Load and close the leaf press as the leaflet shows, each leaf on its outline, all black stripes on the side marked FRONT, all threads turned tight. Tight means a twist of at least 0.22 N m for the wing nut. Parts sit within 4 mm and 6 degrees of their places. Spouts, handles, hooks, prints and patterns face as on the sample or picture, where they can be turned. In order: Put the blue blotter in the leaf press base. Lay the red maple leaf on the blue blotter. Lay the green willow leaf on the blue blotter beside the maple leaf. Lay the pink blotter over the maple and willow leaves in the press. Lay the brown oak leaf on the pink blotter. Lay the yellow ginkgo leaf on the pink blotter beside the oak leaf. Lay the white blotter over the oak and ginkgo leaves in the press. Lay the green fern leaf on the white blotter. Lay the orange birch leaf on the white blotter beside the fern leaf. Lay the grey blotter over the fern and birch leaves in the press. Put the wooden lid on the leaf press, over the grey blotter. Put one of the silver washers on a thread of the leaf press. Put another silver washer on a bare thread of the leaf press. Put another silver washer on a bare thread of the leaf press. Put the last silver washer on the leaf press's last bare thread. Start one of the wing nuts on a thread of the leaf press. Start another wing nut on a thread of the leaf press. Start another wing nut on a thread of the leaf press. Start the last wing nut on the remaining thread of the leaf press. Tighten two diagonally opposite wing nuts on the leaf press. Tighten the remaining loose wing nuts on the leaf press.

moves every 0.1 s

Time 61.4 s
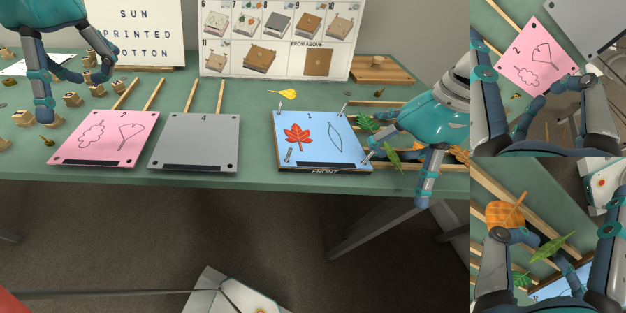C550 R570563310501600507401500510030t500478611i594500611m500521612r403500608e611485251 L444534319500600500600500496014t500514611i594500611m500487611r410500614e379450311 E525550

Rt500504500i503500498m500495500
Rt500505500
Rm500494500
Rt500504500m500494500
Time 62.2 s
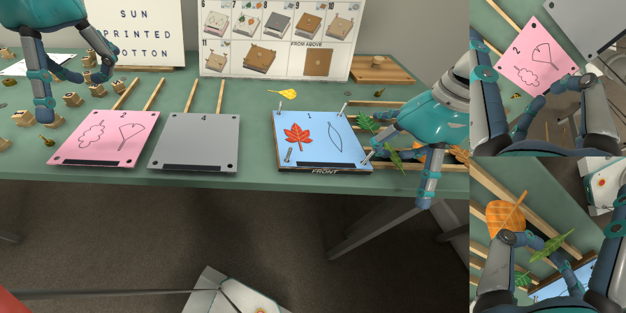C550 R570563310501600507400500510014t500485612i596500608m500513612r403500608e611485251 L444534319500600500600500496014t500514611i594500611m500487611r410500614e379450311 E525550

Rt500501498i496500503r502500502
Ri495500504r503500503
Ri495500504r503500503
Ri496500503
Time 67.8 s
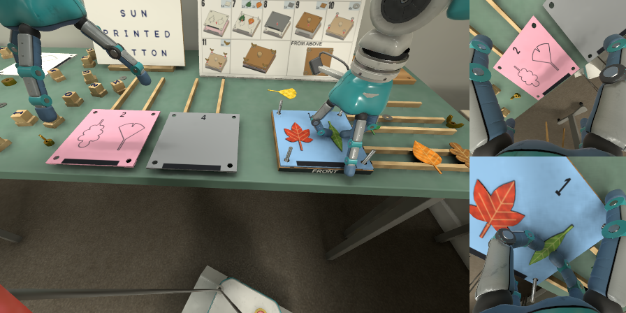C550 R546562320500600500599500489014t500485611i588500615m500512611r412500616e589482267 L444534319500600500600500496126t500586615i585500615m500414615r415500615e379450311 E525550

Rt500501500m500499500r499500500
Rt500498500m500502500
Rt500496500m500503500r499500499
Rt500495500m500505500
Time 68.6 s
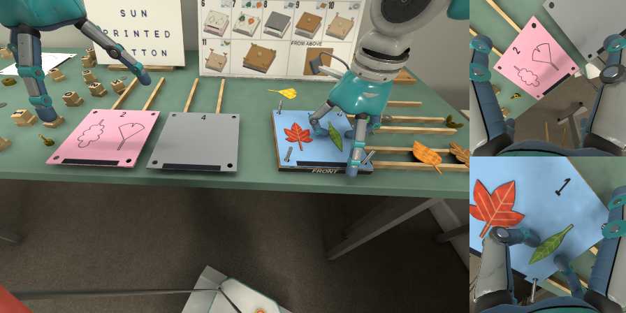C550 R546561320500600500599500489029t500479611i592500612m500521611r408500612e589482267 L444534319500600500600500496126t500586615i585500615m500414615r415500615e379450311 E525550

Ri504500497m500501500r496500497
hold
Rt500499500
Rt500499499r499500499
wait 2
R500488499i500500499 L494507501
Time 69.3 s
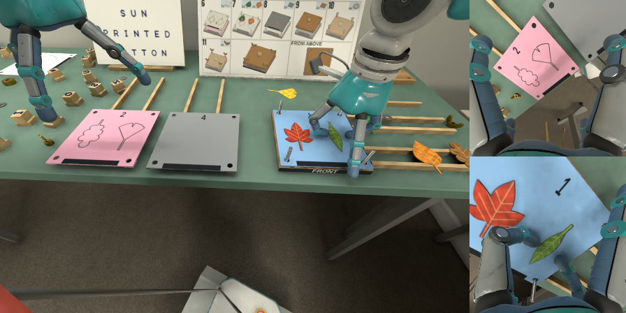C550 R546561320500600500599500489031t500478611i596500609m500522611r405500609e589482267 L444534319500600500600500496126t500586615i585500615m500414615r415500615e379450311 E525550

R500476499 L488517503
R499463500i501500499 L484528504
R500453499500501500500 L483535505500501500500
R504446494 L487534503
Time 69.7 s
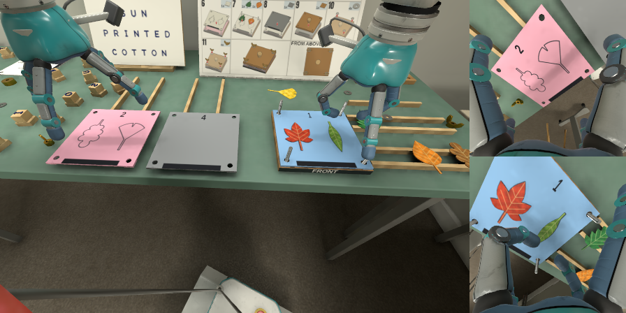C550 R546547320500600500599500489031t500478611i597500608m500522611r405500610e593474267 L439546321500600500600500496126t500586615i585500615m500414615r415500615e377454311 E525550

R510445485 L492527501
R518454473 L497516500
R526467461 L499508499
R532482454 L500503500
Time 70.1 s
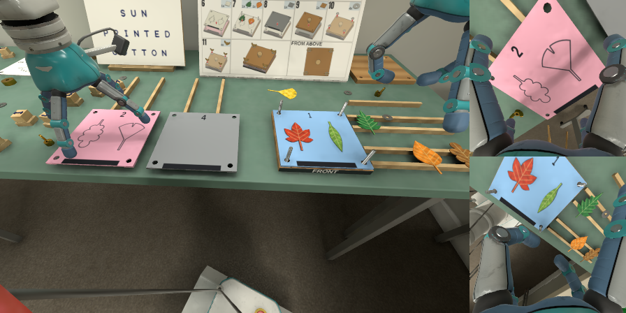C550 R554528310500600500599500489031t500478611i597500608m500522611r405500610e606462260 L437554321500600500600500495126t500586615i585500615m500414615r415500615e378458312 E525550

R534493451
R534498449 L500499499
R534499449
R534499449
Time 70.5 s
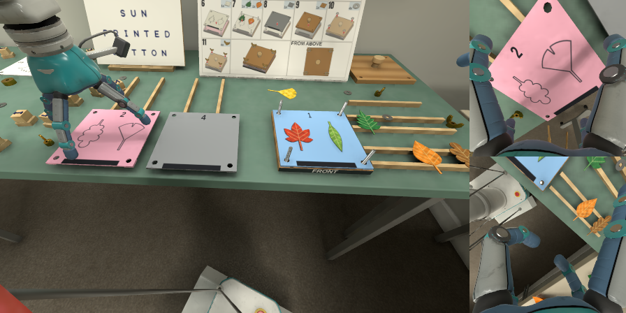C550 R570526289500600501599500489031t500478611i597500608m500522611r405500610e624458241 L437555321500600500600500495126t500586615i585500615m500414615r415500615e378459312 E525550

R534499449e526489449
R534499450
R534499450
R534499450
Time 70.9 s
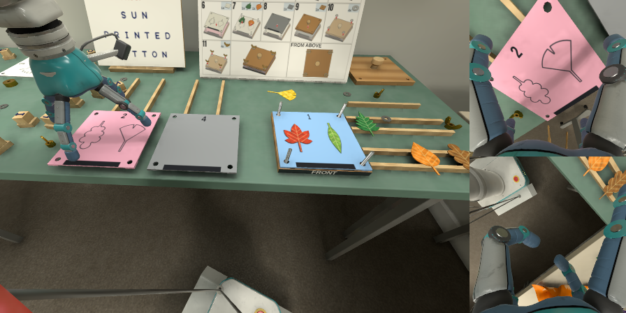C550 R583528270500600501599500489031t500478611i597500608m500522611r405500610e634455217 L437556321500600500600500495126t500586615i585500615m500414615r415500615e378459312 E525550

R533499452
R528506459
R522513468
R513516482
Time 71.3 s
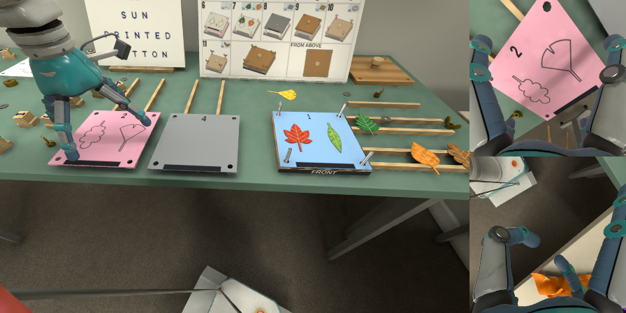C550 R598531250500600501599500489031t500478611i597500608m500522611r405500610e636451194 L437556321500600500600500495126t500586615i585500615m500414615r415500615e378459312 E525550

R505514493
R501508499
hold
hold
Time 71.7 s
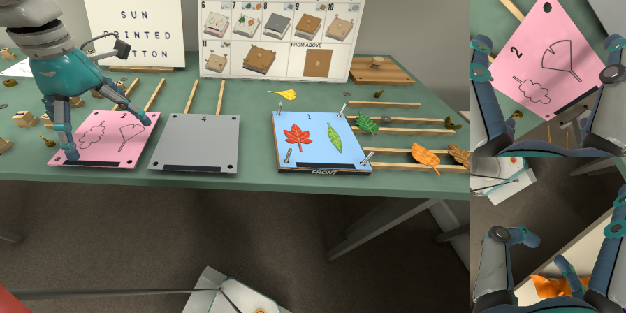C550 R599535248500600500599500489031t500478611i597500608m500522611r405500610e636452192 L437556321500600500600500495126t500586615i585500615m500414615r415500615e378459312 E525550

hold
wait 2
R500499501
hold
hold
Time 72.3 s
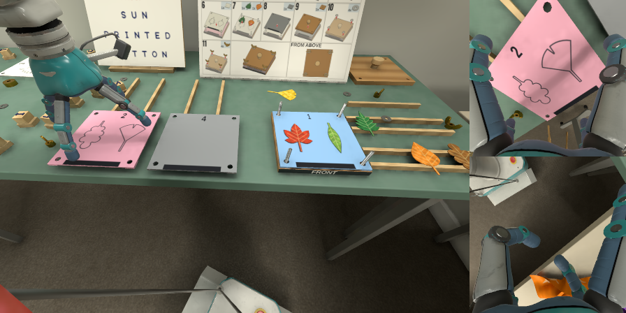C550 R599535248500600500599500489031t500478611i597500608m500522611r405500610e636452193 L437556321500600500600500495126t500586615i585500615m500414615r415500615e378459312 E525550

hold
L500507500
L500515500
L499518500
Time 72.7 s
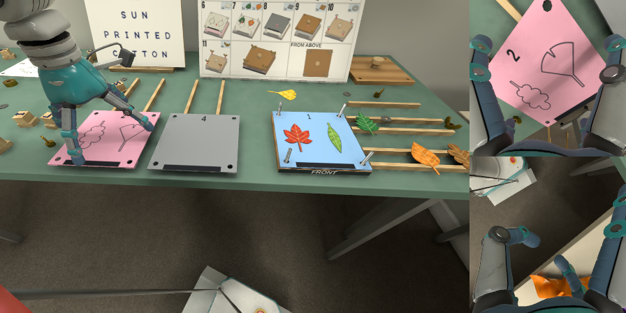C550 R599535248500600500599500489031t500478611i597500608m500522611r405500610e636452193 L437559322500600500600500495126t500586615i585500615m500414615r415500615e379462313 E525550

L499517500
L500514500
L500511499
L499505499
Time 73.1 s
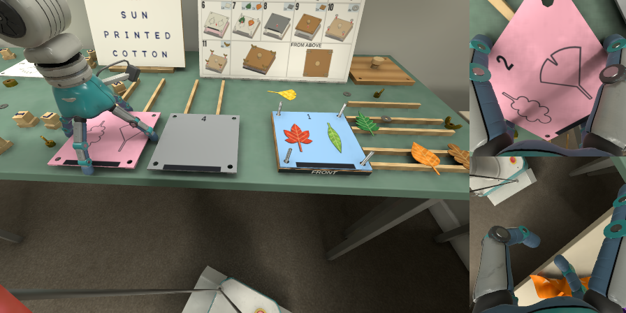C550 R599535248500600500599500489031t500478611i597500608m500522611r405500610e636452193 L437566322500600500600500495126t500586615i586500615m500414615r414500615e381466314 E525550

L499501499
hold
Lt500495503i501500500m500503503
Lt500495504m500504503
Lt500499500i499500500m500501500
Lt500498501i495500503m500505502r504500503
hold
Lt500497502i495500503m500505503r505500503
Li496500502
hold
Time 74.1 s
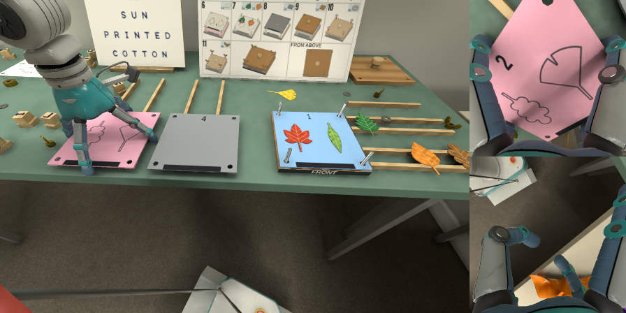C550 R599535248500600500599500489031t500478611i597500608m500522611r405500610e636452193 L437566321500600500600500495126t500585616i585500615m500415615r415500615e381466314 E525550

Lr504500502
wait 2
Rt500492501m500508500 L500494500
L500487500
L501478500
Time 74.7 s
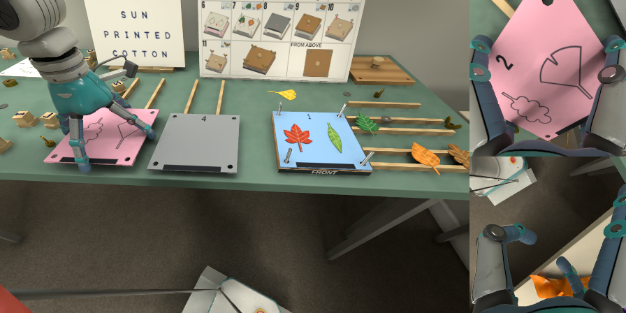C550 R599535248500600500599500489043t500471611i597500608m500527611r405500610e636452193 L436563321500600500600500495126t500585616i585500615m500415615r415500615e380465314 E525550

Rt500498500 L502470500e495480495
L508463499e497477497
L517460499
L531467499
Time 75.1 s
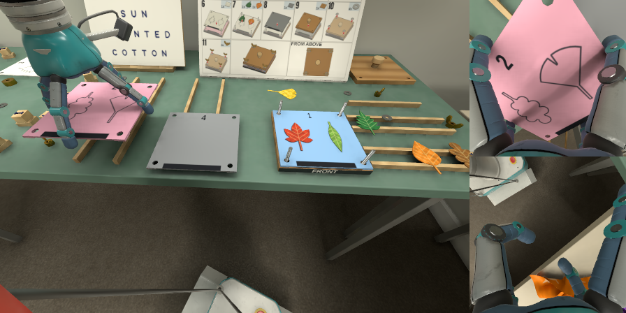C550 R599534248500600500599500489046t500470611i597500608m500530611r405500610e636452193 L442547321500600501600500495126t500585616i585500615m500415615r415500615e379456313 E525550

L543479499
L550490499
L552496499
L553498498e548513526
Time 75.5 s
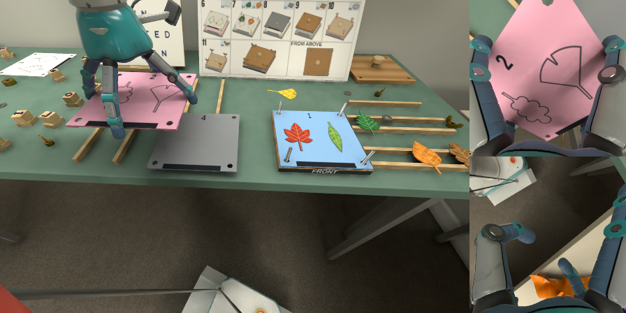C550 R599534248500600500599500489046t500471611i597500608m500530611r405500610e636452193 L463543321499600500600501495126t500585616i585500615m500415615r415500615e394460324 E525550

L553499498500500499500e549510522
L553499498
L552499499
L552499499
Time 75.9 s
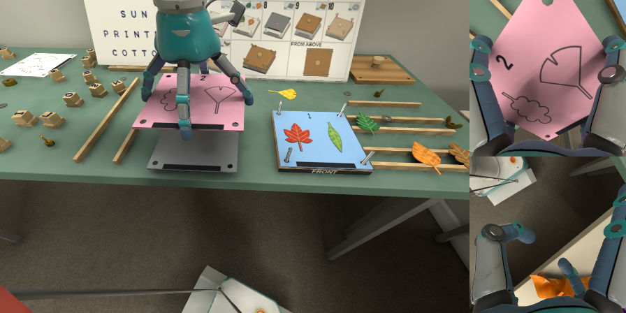C550 R599534248500600500599500489046t500471611i597500608m500530611r405500610e636452193 L483544321500600500600500495126t500585616i585500615m500415615r415500615e416465332 E525550

L552499498
L552498498
L552498499
L552499499
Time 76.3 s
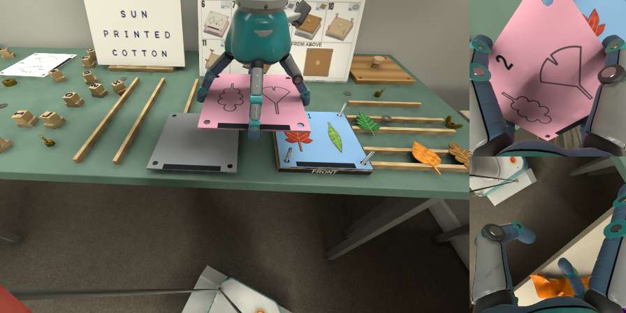C550 R599534248500600500599500489046t500471611i597500608m500530611r405500610e636452193 L509544320500600500600500495126t500585616i585500615m500415615r415500615e438469333 E525550

L552499498
L552498498
L550499498
L543506499
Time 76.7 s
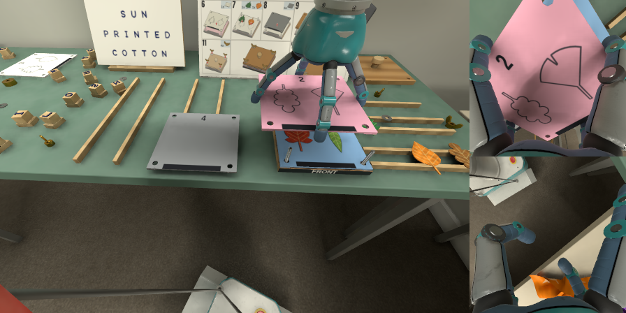C550 R599534248500600500599500489046t500471611i597500608m500530611r405500610e636452193 L531544320500600500600500495126t500585616i585500615m500415615r415500615e459472328 E525550

L534513499
L520518499
L508519499
L501514500
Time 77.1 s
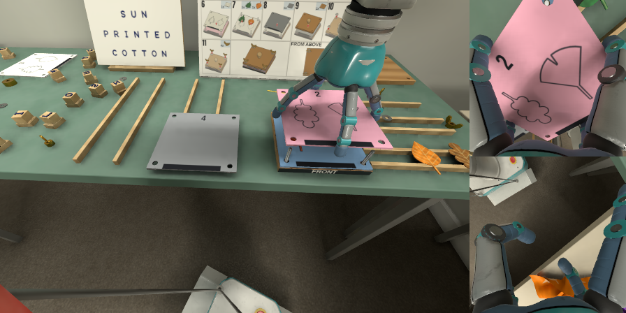C550 R599534248500600500599500489046t500471611i597500608m500530611r405500610e636452193 L539552320500600500600500495126t500585616i585500615m500415615r415500615e469477323 E525550

L500507500
L499503500500499500500
hold
hold
L499499499
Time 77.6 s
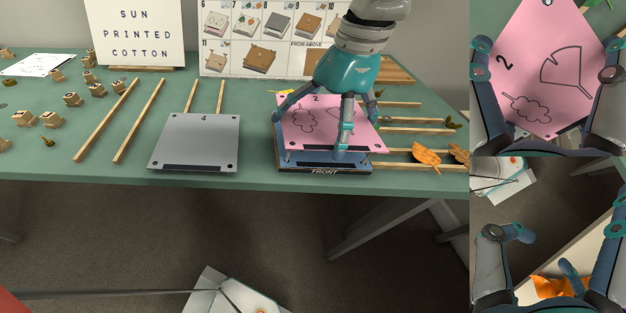C550 R599534248500600500599500489046t500471611i597500608m500530611r405500610e636452193 L539554320500600500600500496126t500585616i585500615m500415615r415500615e469479322 E525550

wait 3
L500499499
hold
L500500499
L500501500
L499503500
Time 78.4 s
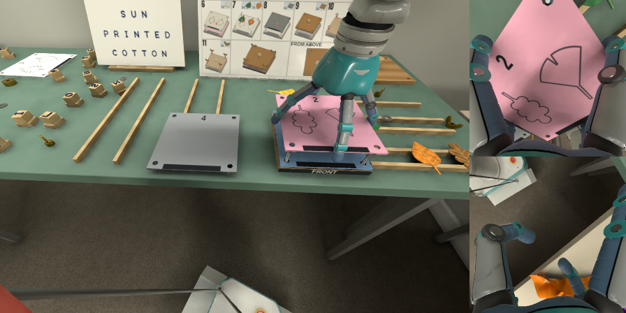C550 R599534248500600500599500489046t500471611i597500608m500530611r405500610e636452193 L539554320500600500600500496126t500585616i585500615m500415615r415500615e469479322 E525550

L499504499
L500504499
L500504499
L500504499
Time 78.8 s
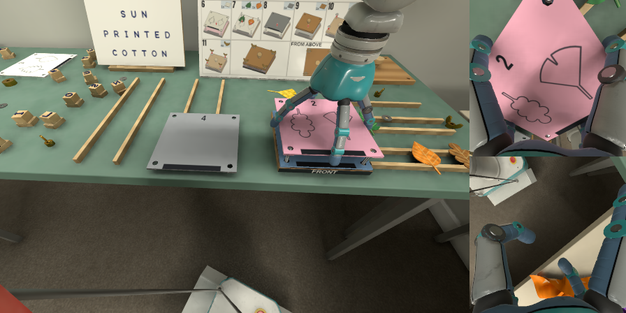C550 R599534248500600500599500489046t500471611i597500608m500530611r405500610e636452193 L538557320500600500600500496126t500585616i585500615m500415615r415500615e469481322 E525550

L500504499
L500504499
L499504500
L499504500
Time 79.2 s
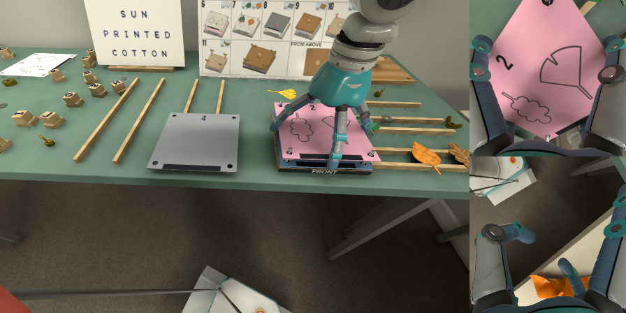C550 R599534248500600500599500489046t500471611i597500608m500530611r405500610e636452193 L539559320500600500600500496126t500585616i585500615m500415615r415500615e470482321 E525550

L500504499
L500505499
L500505500
L499504500
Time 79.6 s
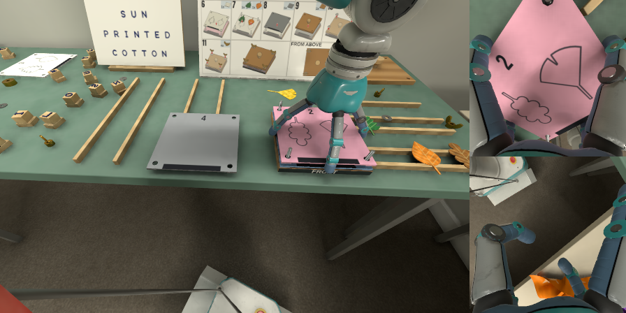C550 R599534248500600500599500489046t500471611i597500608m500530611r405500610e636452193 L539562320500600500600500496126t500585616i585500615m500415615r415500615e470484320 E525550

L499504499
L500503499
hold
hold
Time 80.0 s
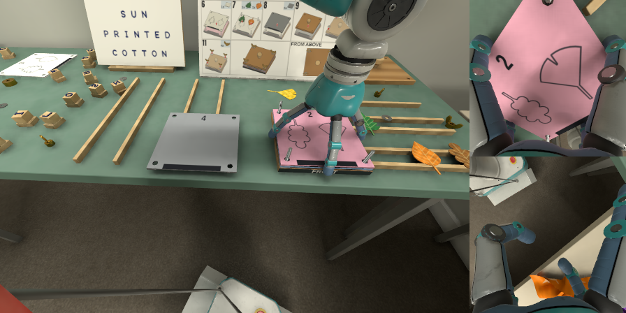C550 R599534248500600500599500489046t500471611i597500608m500530611r405500610e636452193 L539563320500600500600500496126t500585616i585500615m500415615r415500615e470484320 E525550

L499499499
hold
Lt500499501i498500501m500502501r502500501
Lt500499500i500500501m500499500r499500500
Lt500501499i502500499m500498499r498500499
Lt500503498i503500498m500497498r497500498
Lt500504497i504500497m500496497r496500497
Lt500504497i502500498m500497498r497500498
Lm500498498r498500498
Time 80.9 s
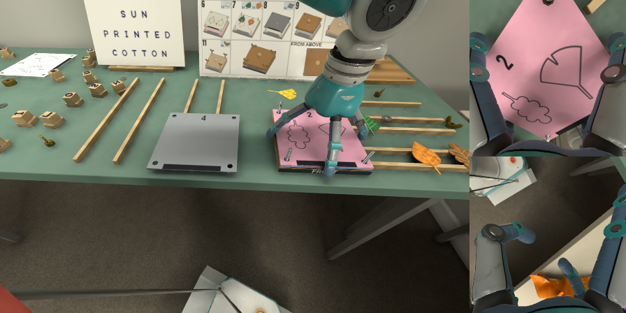C550 R599534248500600500599500489046t500471611i597500608m500530611r405500610e636452193 L538563320500600500600500496126t500589613i589500613m500411613r411500613e470484320 E525550

Li501500499
hold
hold
E491500
E467500
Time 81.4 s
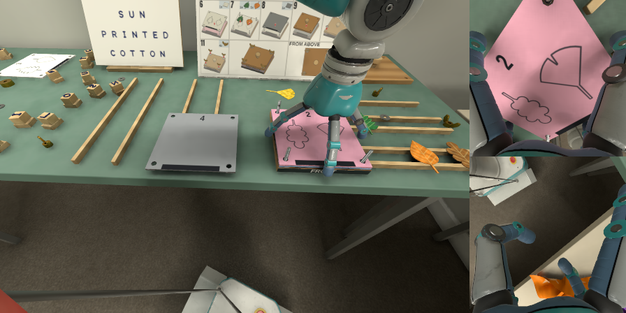C550 R599534250500600500600500491046t500471611i597500608m500530611r405500610e637452195 L537563321500600500600500498126t500590612i590500612m500410612r410500612e469484320 E524550

E437500
E416500
E414500
E434500
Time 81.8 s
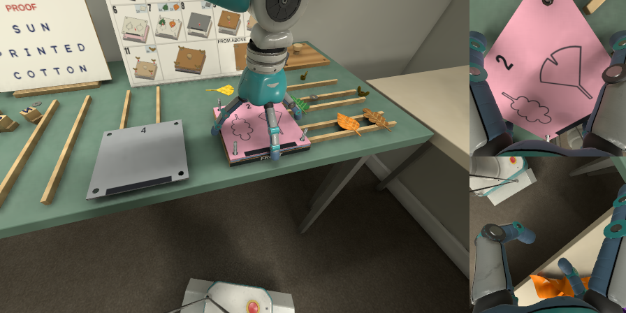C550 R588534282500600500597500523046t500471611i597500608m500530611r405500610e642452242 L507563328500600500595500530126t500590612i590500612m500410612r410500612e443484305 E505550

hold
hold
hold
hold
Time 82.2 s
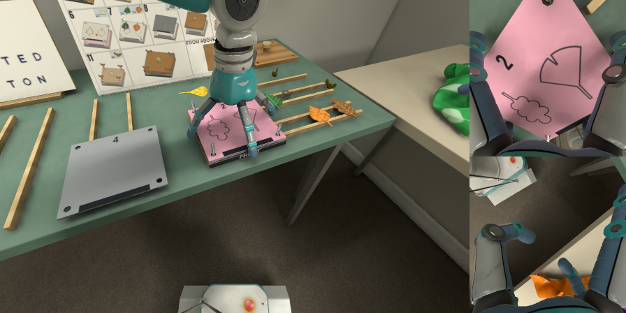C550 R584534289500600500595500532046t500471611i597500608m500530611r405500610e641452255 L498563328500600500592500539126t500590612i590500612m500410612r410500612e436484300 E500550

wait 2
R499499500 L500497499
R497500508 L500489500
R493502518500499500500 L500479500
R489505529e487508528 L500466500
